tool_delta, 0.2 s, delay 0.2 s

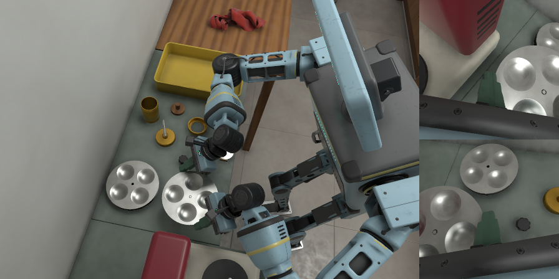R -22 992 445, -63 77 -13, -24 -4 97, 0. L 32 997 257, -61 77 -20, -30 1 95, 0. Base. Camera 1107, 6 87 49, 100 -6 0

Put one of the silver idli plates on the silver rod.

R498494500502500500500 L499506500498500500500 B500500500
